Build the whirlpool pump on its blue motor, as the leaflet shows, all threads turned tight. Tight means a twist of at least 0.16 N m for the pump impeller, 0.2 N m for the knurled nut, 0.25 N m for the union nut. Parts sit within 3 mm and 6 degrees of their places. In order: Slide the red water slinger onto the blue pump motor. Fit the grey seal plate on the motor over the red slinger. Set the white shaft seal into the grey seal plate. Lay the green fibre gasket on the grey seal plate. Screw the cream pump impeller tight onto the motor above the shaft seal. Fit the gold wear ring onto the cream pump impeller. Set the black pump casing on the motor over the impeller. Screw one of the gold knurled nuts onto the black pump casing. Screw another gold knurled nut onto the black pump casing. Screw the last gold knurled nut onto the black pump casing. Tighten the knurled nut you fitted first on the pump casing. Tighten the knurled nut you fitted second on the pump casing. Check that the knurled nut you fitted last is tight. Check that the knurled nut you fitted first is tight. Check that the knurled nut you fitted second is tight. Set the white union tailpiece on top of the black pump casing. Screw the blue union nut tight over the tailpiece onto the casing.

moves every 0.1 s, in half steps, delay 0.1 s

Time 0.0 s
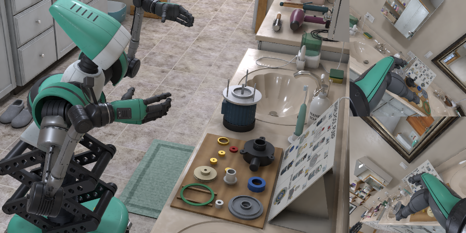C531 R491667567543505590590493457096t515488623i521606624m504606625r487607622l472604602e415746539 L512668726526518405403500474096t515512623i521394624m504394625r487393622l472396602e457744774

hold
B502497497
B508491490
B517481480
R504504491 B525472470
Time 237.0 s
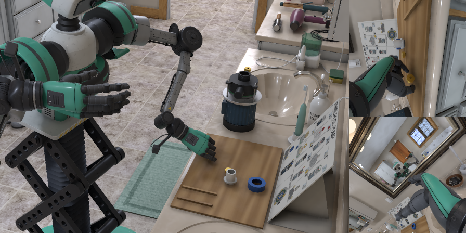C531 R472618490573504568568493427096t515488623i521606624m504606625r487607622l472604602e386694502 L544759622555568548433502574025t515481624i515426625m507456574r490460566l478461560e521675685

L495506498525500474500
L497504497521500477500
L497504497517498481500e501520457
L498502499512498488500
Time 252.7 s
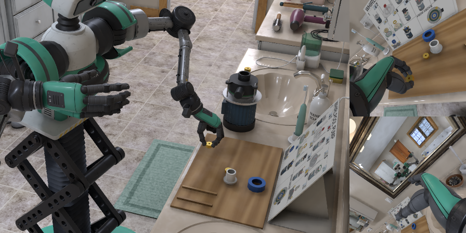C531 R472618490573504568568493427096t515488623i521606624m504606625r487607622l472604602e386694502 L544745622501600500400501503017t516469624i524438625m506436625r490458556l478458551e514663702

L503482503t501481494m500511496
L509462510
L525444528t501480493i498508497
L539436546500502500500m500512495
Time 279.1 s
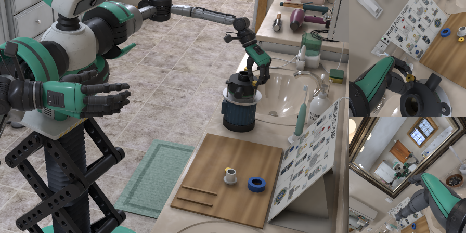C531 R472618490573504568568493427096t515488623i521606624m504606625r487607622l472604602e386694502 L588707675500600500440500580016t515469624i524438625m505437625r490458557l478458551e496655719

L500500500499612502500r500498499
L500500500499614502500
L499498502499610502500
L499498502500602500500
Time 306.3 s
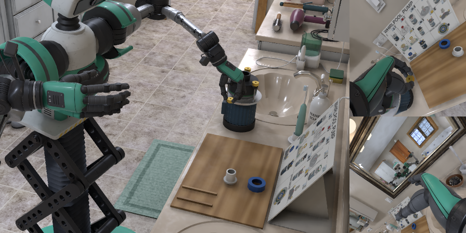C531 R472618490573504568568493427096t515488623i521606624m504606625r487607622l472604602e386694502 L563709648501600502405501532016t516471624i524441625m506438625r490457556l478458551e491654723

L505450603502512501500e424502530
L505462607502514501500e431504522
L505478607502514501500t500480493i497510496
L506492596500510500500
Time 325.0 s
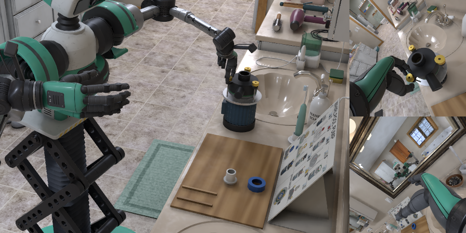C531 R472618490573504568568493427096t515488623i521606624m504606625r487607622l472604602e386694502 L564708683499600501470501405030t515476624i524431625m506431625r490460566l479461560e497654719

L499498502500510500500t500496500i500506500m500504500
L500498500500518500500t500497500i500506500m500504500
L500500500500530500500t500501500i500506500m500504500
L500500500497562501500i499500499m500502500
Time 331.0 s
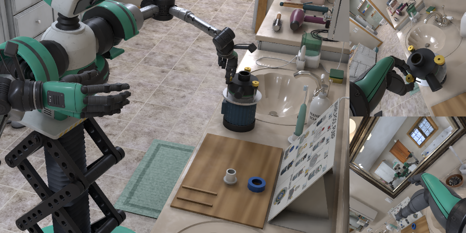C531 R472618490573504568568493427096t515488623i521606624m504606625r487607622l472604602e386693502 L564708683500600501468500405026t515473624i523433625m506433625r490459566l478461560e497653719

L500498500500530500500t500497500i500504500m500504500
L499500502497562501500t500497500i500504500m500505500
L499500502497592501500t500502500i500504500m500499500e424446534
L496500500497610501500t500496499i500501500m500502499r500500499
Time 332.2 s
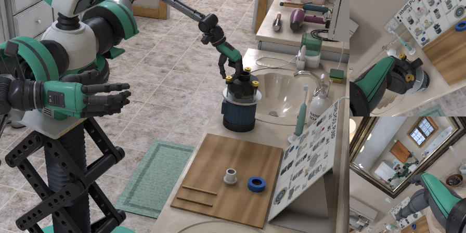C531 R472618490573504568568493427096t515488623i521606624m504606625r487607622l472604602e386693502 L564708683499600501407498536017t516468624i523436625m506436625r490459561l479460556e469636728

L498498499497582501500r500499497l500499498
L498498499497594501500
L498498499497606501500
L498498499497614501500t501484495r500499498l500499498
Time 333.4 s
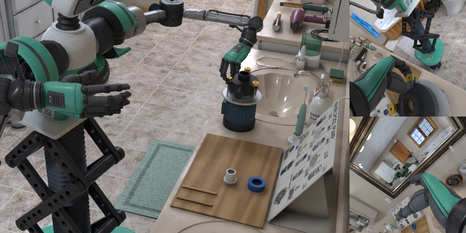C531 R472618489573504568568493427096t515488623i521606624m504606625r487607622l472604602e386693502 L564708683500600500577501564017t516469624i523437625m506437625r490458556l478458551e506657712

Lt500488496i499507498m499508497
Lt500489497i499506498m500507497
L499496502500494500500t500496499i500502499m500503499r501500500
L499496502501484498500t501500500i500499500m501500500
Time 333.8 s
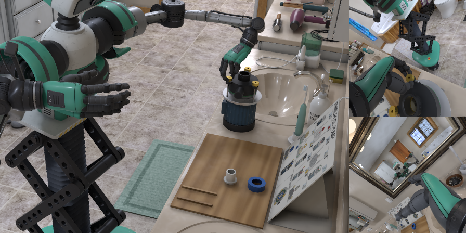C531 R472618490573504568568493427096t515488623i521606624m504606625r487607622l472604602e386693502 L564708683499600500579501561018t515469624i524436625m506436625r490457556l478458551e506657711

L497498501501448498500t500501500i500499500m500499500
L497500503503410499500t500502500i500499500m500498500
L497500503501388498500t500502500i500498500
L497500501501382498500t501504500i500496500m500497500e405474561
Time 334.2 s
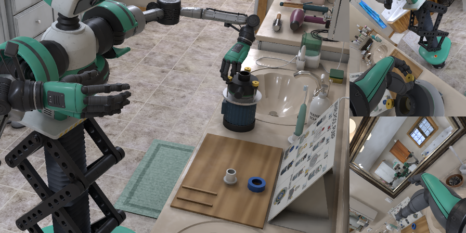C531 R472618490573504568568493427096t515488623i521606624m504606625r487607622l472604602e386693502 L564708683499600501555499584022t515471624i524434625m506434625r491457556l478458551e501655716

L496500498499380497500i500497500
L497500497499382497500t500502500i500499500m500498499
L496498498499386497500r500502502l500501502e407472533
L497498497499388497500t499501500i500499500m500499500r500503504l501502503
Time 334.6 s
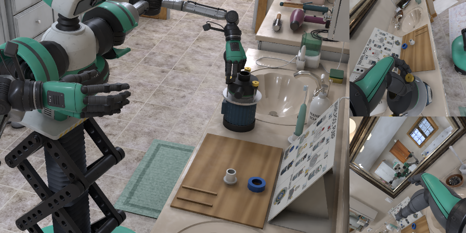C531 R472618490573504568568493427096t515488623i521606624m504606625r487607622l472604602e386694502 L564708683499600502467498594028t516475624i524431625m506431625r491457556l478458551e478648728

L497498497499398497500r499502506l501502505
L496502498501410498500l500501504
L497500497501420498500t500501500r500501503
L498500495499422497500r500500502l500500502
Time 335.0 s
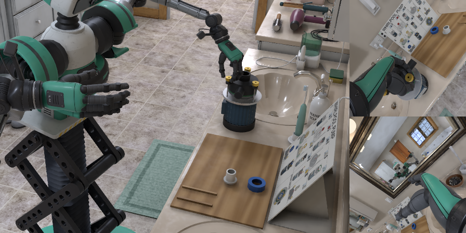C531 R472618490573504568568493427096t515488623i521606624m504606625r487607622l472604602e386693502 L563708684498600501419498558030t515475624i524430625m506430625r490460562l479461556e470642730

L497498497501422498500r500500502e502460490
L499498497501422498500r500500502l501500502
L499500497501412498500r500500502
L501498498501396498500
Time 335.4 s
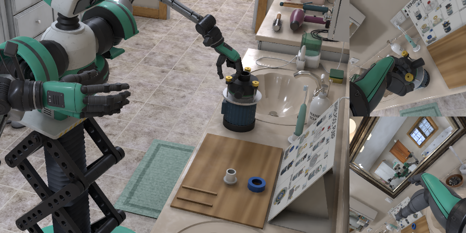C531 R472618490573504568568493427096t515488623i521606624m504606625r487607622l472604602e386694502 L563708683499600501400499501031t515476624i524430625m506430625r490461565l479461558e471636728

L502498501503384499500r500499501l500500501
L504498500503382499500
L504500500503382499500
L504500500504384500500
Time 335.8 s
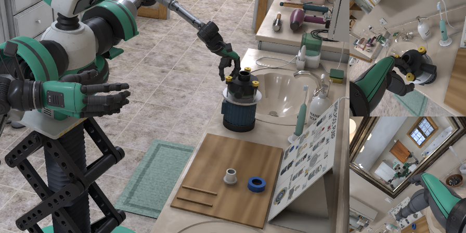C531 R472618490573504568568493427096t515488623i521606624m504606625r487607622l472604602e386693502 L563708683500600500423500437031t515476624i524430625m506430625r490460566l479461559e483642726

L501502498504416502500
L499502497501460503500
hold
hold
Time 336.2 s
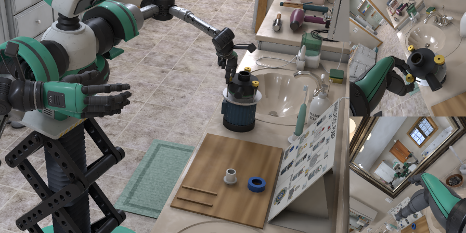C531 R473618489573504568568493427096t515488623i521606624m504606625r487607622l472604602e386693502 L564708683500600500470500405031t515476624i524430625m506430625r490460566l479461560e497653719

hold
L502500501m500501500
L504500502502504501500t500496500i500504500m500505500
L502500501500508500500
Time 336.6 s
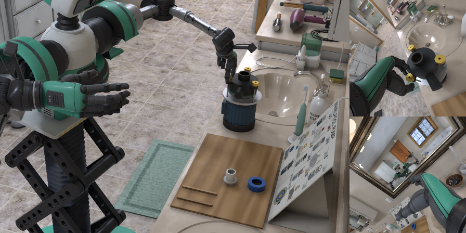C531 R472618490573504568568493427096t515488623i521606624m504606625r487607622l472604602e386693502 L564708683500600500470500405030t515476624i524430625m506431625r490460566l479461560e497654719

L500500500500510500500i500504500m500505500
L497500501500516500500t500497500i500504500m500505500
L498500499500530500500t500497500i500504500m500505500
L500500500497562501500t500501500i500504500m500500499
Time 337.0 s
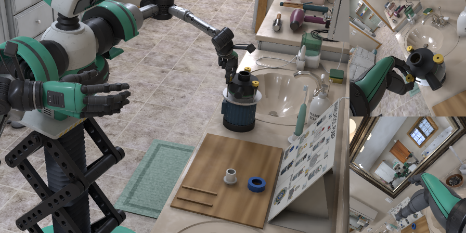C531 R472618490573504568568493427096t515488623i521606624m504606625r487607622l472604602e386694502 L564708683500600501463500407022t515472624i524435625m506436626r490460566l479461560e496652720

L499500502497592501500t500499500i499500500m500502499e425440532
L497500501497610501500t500492498i499503499m500505498r500500499l500500499
L496498498497614501500t501484495i499506498m500508497r500500497l500500497
L496498498497612501500t501481494i499510497m500510496l501500497e418452517
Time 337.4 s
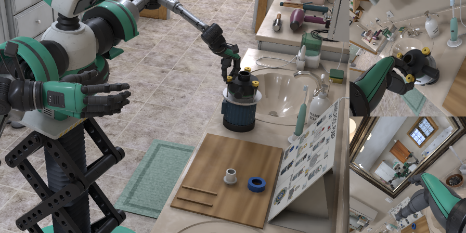C531 R472618490573504568568493427096t515488623i521606624m504606625r487607622l472604602e386694502 L564708683499600501419500441020t516472624i524436625m506438625r490460566l479461559e483642726

L496500498497608501500r500500497
L498498499496596500500i498511497m499511496r500500497l501499498
L498498499496584500500l500500498
L498498499496576500500r500500497l500500498
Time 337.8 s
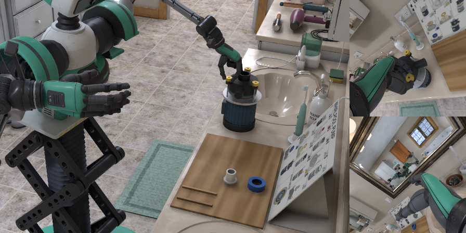C531 R472618490573504568568493427096t515488623i521606624m504606625r487607622l472604602e386693502 L564708683499600501402498519017t516469624i524437625m506438625r490460561l479460556e470634728

L497498501498576499500r500500497l500500498e500544511
L498498499498580499500e507574514
L498498499497586501500m501510496r500499498l500499498e523578508
L498498499497598503500
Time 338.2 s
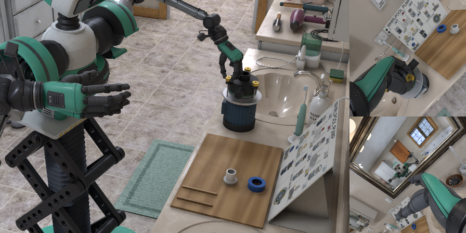C531 R472618489573504568568493427096t515488623i521606624m504606625r487607622l472604602e386693502 L564708683500600501421499561016t516469624i524437625m505438625r491460559l479460553e470642729

L498498499498608504500
L498498499499614502500t500484495r499499499l500499499
L497498501499616502500
L499498502499616502500
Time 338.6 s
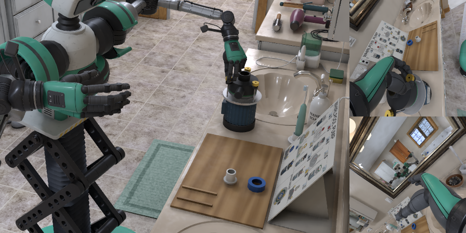C531 R472618490573504568568493427096t515488623i521606624m504606625r487607622l472604602e386694502 L564708683500600501481499598017t516469624i524437625m506438625r490459557l479459552e483651726

L499496502499614502500t500486496i499508497m500509496r500499499l500500499
L499496502499614502500t500488497i499507498
L499496502501602503500r500499499
L499496502501564503500t501486496i498508497
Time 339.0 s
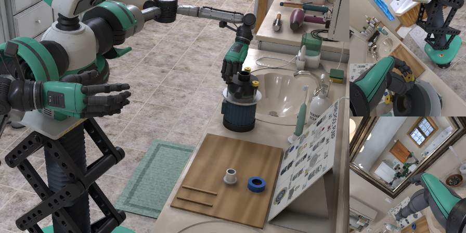C531 R472618489573504568568493427096t515488623i521606624m504606625r487607622l472604602e386694502 L564708683500600500558500581017t515470624i524437625m506438625r490458556l478458551e501656716

Lt501484495i498509497m499511496
L498496504500504500500
Lt501483494m500511495
Li498509497m500511495
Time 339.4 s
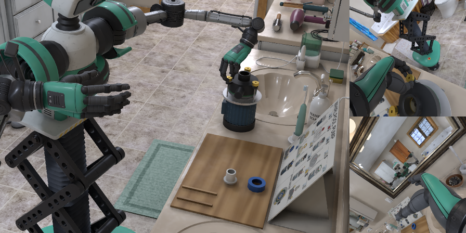C531 R472618490573504568568493427096t515488623i521606624m504606625r487607622l472604602e386694502 L564708683499600500579501561017t515469624i524437625m505438626r490457556l478458551e506657711

Lt501488497i499507498m500508497
L499496502503492499500t500497499i500502499m500502499
L499498502503478499500t500501500i500499500m500499500
L499498502501440498500t500501500i500499500m500499500
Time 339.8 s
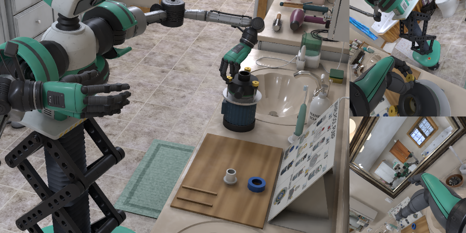C531 R472618489573504568568493427096t515488623i521606624m504606625r487607622l472604602e386694502 L564708683499600501575500566019t515470624i524436625m506437626r490457556l478458551e505657712

L497500501501404498500t500502500i499498500m500499500
L497500501501384498500t501502500i500498500m500498500
L497500501501380498500t501506500i500495500m500494499r500501502l500501501e404476560
L498498499499380497500t500504500i500496500m500494499r500501504l500501504
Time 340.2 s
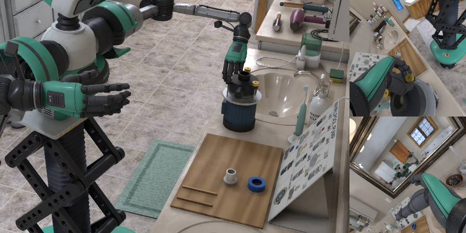C531 R472618490573504568568493427096t515488623i521606624m504606625r487607622l472604602e386694502 L564708684499600502514498599026t515473624i524433625m506433626r490458556l478459551e491653723

L497498497499382497500m500495499l500501503
L497498497499386497500m500499500r500501506l501501505e408472531
L497498497499390497500
L497498497497400497500m500502500r500501505l500500503
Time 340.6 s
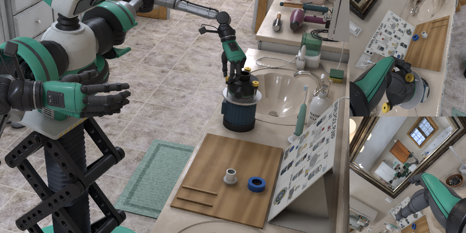C531 R472618490573504568568493427096t515488623i521606624m504606625r487607622l472604602e386693502 L564708684498600502439497579031t515476624i524430625m506429625r490459563l478460556e474647729

L495498496499410497500r500500502l500500502e461440500
L495498496499418497500r500500502
L496498494501422498500
L498498495501424498500l501500501
